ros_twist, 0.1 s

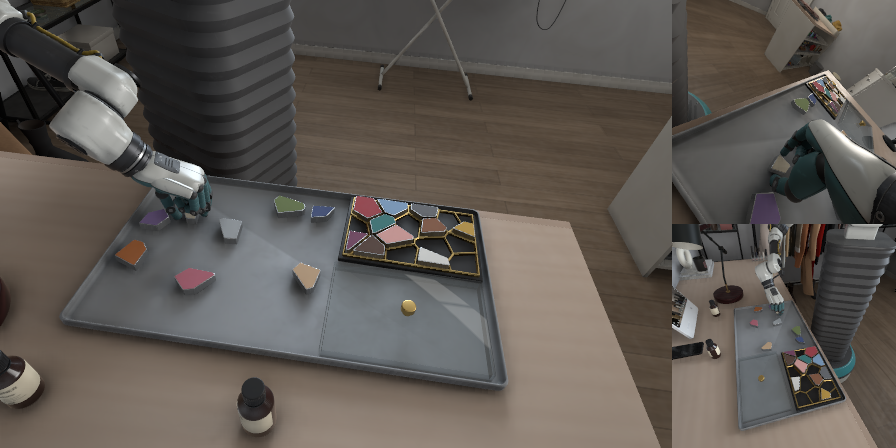R 275 -363 23, 0 0 -100, 68 73 0, 18, tips 15 24 125, 15 70 126, 6 43 74, -10 40 66, -21 39 60. Base. Camera 787 -681 544, -38 61 -70, 82 57 5

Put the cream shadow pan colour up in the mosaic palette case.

twist: {linear: {x: 0.000, y: 0.000, z: 0.000}, angular: {x: 0.00, y: 0.00, z: 0.00}}
gripper: {position: 0.010}
thumb: {thumb_x: 0.000, thumb_y: 0.030, thumb_z: 0.000}
index: {index_x: 0.001, index_y: -0.026, index_z: 0.000}
middle: {middle_x: 0.000, middle_y: 0.000, middle_z: 0.000}
ring: {ring_x: 0.000, ring_y: 0.000, ring_z: 0.000}
little: {little_x: 0.000, little_y: 0.000, little_z: 0.000}
cmd_vel: {linear: {x: 0.000, y: 0.000}, angular: {z: 0.00}}
